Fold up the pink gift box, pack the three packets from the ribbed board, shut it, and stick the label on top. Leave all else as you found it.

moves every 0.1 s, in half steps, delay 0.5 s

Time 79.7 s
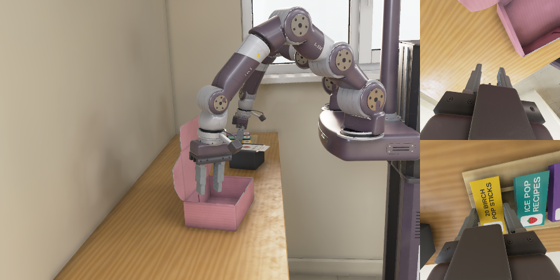C515 R525634734480598503513500599058e567522701 L491602508490599503588507547037e549502529

hold
R500480500
R502458501
R502432501
R502418497
R502420480500496500500
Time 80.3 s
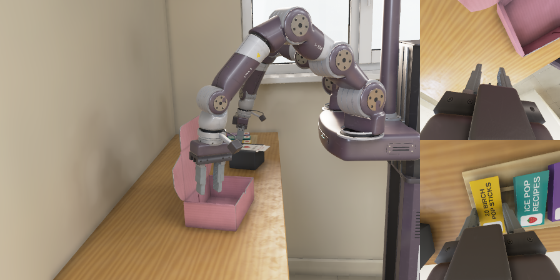C515 R525634734480598503513500599054e567522701 L492602508490599503588507547037e549502529

R502434460500492500500
R501458422500484500500
R500480387500476500500
R499494367498470499500
R501498361498470499500
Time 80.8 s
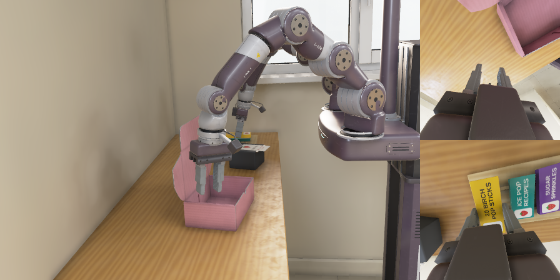C515 R525624734479598503513500599054e570513698 L491602508490599503588507547037e549502529

R502500359497470500500
R502500359497468500500
R501498358497468500500
R501498358497470500500
R502498359498470499500
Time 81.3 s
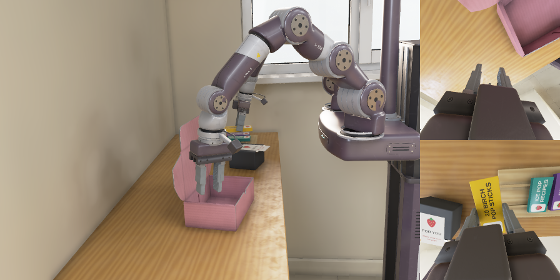C515 R525612712479598500497499600054e571501685 L492602508490599503588507547037e549502529

R501498361498470499500
R501498361497470500500
R502498359497470500500
R502496359497468500500
R500496360497468500500
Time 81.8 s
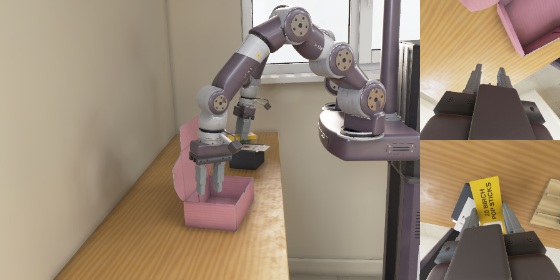C515 R525612676480598495470499596054e569495667 L492602508490599503588507547037e549502529

R497496360497470500500
R493498362497470500500
R479498364497468500500
R463500366498468499500
R455502370498470499500
